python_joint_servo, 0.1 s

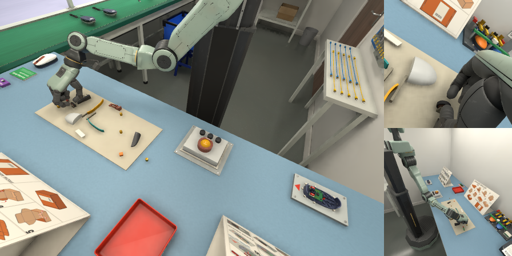R joints 92 31 66 36 -76 -60, 194 -643 23, 8 -3 -100, 83 -55 8, 5, tips 23 39 129, 24 74 130, 7 53 89, -14 48 79. Torso joints 650. Base. Camera 766 -152 621, -64 6 -76, -4 99 11
arm.servo_j([1.598, 0.539, 1.160, 0.627, -1.324, -1.046])
arm.gripper.move(0.005)
arm.move_thumb(0.023, 0.039, 0.129)
arm.move_index(0.024, 0.074, 0.130)
arm.move_middle(0.007, 0.053, 0.089)
arm.move_ring(-0.014, 0.048, 0.079)
torso.move(0.650)
base.move(0.000, 0.000, 0.000)

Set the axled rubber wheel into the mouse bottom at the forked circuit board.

arm.servo_j([1.598, 0.538, 1.154, 0.628, -1.316, -1.050])
arm.move_index(0.024, 0.074, 0.131)
